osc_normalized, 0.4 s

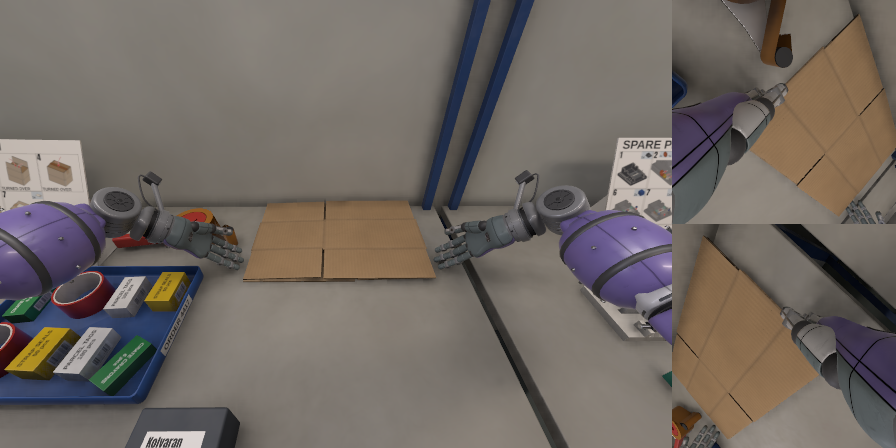R 604 -208 108, 1 99 -13, 35 -13 -93, 29, tips 56 104 74, 27 143 97, 4 152 102, -18 145 97. L 590 224 109, 8 -99 -12, -33 -14 93, 30, tips 56 -104 75, 26 -143 96, 5 -153 102, -18 -145 98. Base. Head 2 40. Camera 170 3 507, 77 2 -64, 3 -100 0

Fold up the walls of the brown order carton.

[0.000, 0.001, -0.014, 0.000, 0.000, 0.000, 0.39, 0.000, 0.000, 0.000, 0.000, 0.000, 0.000, 0.000, 0.000, 0.000, 0.000, 0.000, 0.000, 0.000, 0.003, -0.019, 0.000, 0.000, 0.000, 0.38, 0.000, 0.000, 0.000, 0.000, 0.000, 0.000, 0.000, 0.000, 0.000, 0.000, 0.000, 0.000, 0.000, 0.000, 0.000, 0.000, 0.000]
